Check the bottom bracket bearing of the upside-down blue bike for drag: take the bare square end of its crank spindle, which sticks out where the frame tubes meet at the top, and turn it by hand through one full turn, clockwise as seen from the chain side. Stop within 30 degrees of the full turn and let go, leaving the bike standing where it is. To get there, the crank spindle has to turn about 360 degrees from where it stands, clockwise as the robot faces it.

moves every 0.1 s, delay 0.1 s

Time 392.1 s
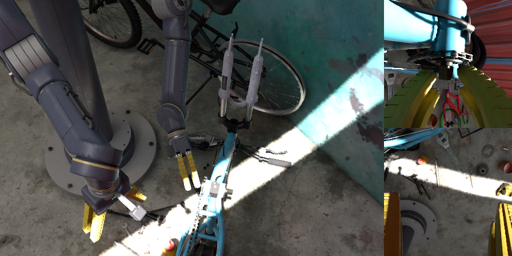C553 R456715351500600500430500429110e407657422 L502764397528545415506411454027e487674506

L500498499489498506500
L499498499495500503500
hold
hold
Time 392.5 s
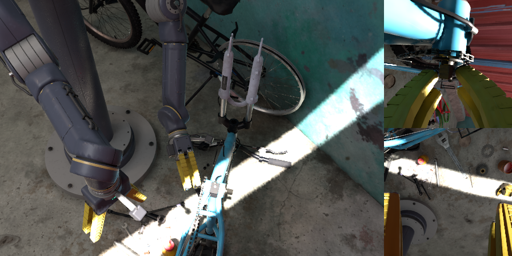C553 R456715351500600500430500429110e407657422 L502764397526537411513407466016e482675504

hold
hold
L501500499504500498500
L501501499510501494500
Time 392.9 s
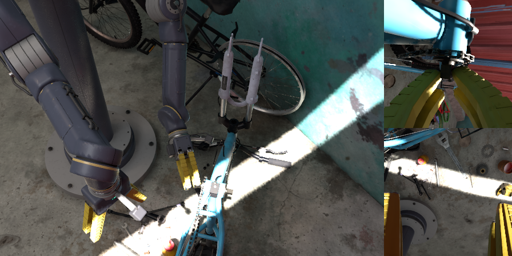C553 R456715351500600500430500429110e407657422 L502764397527538412512408464011e483675505

L501501500514502492500e517495505
L501501501515504491500e519492501
L501501500516505491500e516491498
L500501500516505491500e514490494
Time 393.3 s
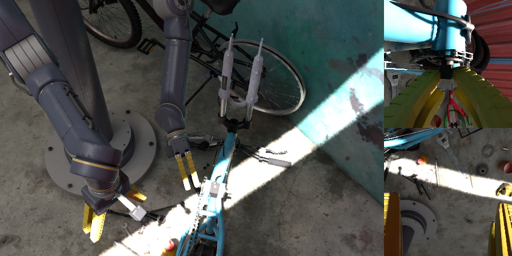C553 R456715351500600500430500429110e407657422 L502765398530553421498417444011e489672506

L501501501517505491500e512489490
L501501501519506490500e509489488
L501501501521506489500e504490486
L501501502523508489500e500490483
